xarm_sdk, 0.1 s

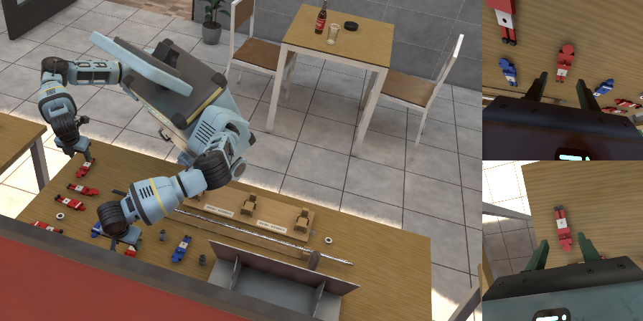R 446 -104 84, -29 -19 -94, -55 84 0, 56. L 533 338 76, -31 -17 -94, 49 -87 0, 56. Base. Camera 1036 1188 1274, -58 -50 -65, -72 68 12
right.set_servo_cartesian([445.7, -103.7, 84.3, 179.9, -20.0, -146.8])
right.set_gripper_position(432)
left.set_servo_cartesian([532.5, 338.2, 75.5, -180.0, 20.6, 29.4])
left.set_gripper_position(433)
base.move(0.0, 0.0, 0.0)

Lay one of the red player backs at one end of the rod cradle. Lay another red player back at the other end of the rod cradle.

right.set_servo_cartesian([445.7, -103.8, 78.2, 179.9, -20.0, -146.8])
left.set_servo_cartesian([532.8, 338.6, 70.1, -180.0, 20.6, 29.6])
base.move(-0.2, 0.0, 0.0)
